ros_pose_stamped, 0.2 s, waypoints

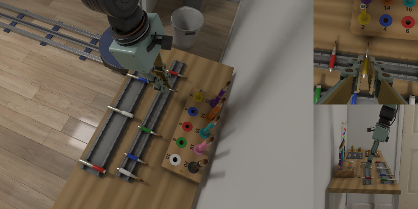R 591 501 881, -7 32 -95, 100 -5 -8, 9. Camera 882 595 1427, -36 -15 -92, -37 93 -1
pose: {position: {x: 0.5914, y: 0.5015, z: 0.8811}, orientation: {x: -0.718, y: -0.676, z: -0.087, w: 0.141}}
gripper: {position: 0.0091}

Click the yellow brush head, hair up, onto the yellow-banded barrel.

pose: {position: {x: 0.5914, y: 0.5014, z: 0.8961}, orientation: {x: -0.710, y: -0.661, z: -0.120, w: 0.210}}
gripper: {position: 0.0003}
